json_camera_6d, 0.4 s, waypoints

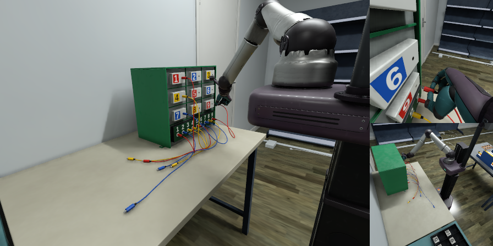R 217 -114 1167, -33 72 61, 67 -28 69, 2, tips 19 34 106, 19 57 109, 6 45 63, -10 43 56, -22 41 51. Base. Camera 418, -3 -95 -31
{"arm": {"position": [0.217, -0.114, 1.167], "rotation": [-0.664, -0.640, 0.387, 0.670, -0.280, 0.688], "gripper": 0.002, "thumb": [0.019, 0.034, 0.106], "index": [0.019, 0.057, 0.109], "middle": [0.006, 0.045, 0.063], "ring": [-0.010, 0.043, 0.056], "little": [-0.022, 0.041, 0.051]}, "base": [0.000, 0.000, 0.000]}

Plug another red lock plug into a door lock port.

{"arm": {"position": [0.211, -0.115, 1.170], "rotation": [-0.665, -0.640, 0.386, 0.670, -0.280, 0.688], "gripper": 0.000, "thumb": [0.019, 0.039, 0.104], "index": [0.020, 0.052, 0.106], "middle": [0.006, 0.045, 0.063], "ring": [-0.010, 0.043, 0.057], "little": [-0.021, 0.041, 0.051]}, "base": [0.000, 0.000, 0.000]}
